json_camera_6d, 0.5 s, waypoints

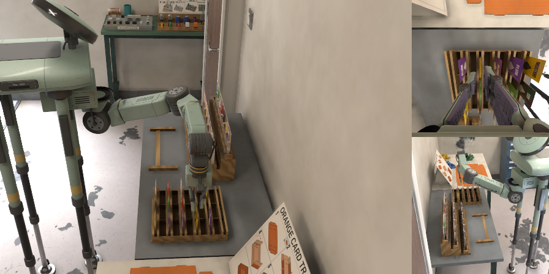R -29 227 1451, -4 84 54, -100 1 -10, 16. Base. Camera 1108, 4 -84 -54
{"arm": {"position": [-0.029, 0.227, 1.451], "rotation": [0.086, 0.541, -0.836, -0.995, 0.009, -0.096], "gripper": 0.016}, "base": [0.000, 0.000, 0.000]}

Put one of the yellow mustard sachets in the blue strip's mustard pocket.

{"arm": {"position": [-0.030, 0.256, 1.470], "rotation": [0.086, 0.540, -0.837, -0.995, 0.010, -0.096], "gripper": 0.000}, "base": [0.000, 0.000, 0.000]}
